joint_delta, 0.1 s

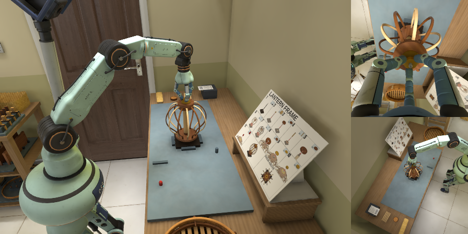R joints -33 38 62 -4 75 56, 520 330 301, 1 -2 -100, 93 -37 2, 23, tips 0 -16 146, 17 10 146, -20 11 146. Torso joints 307. Base. Camera 408 -765 851, 4 85 -52, 100 -8 -5

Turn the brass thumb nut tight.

R501506488501513774485t500514493i477492488m520489489 B500500500
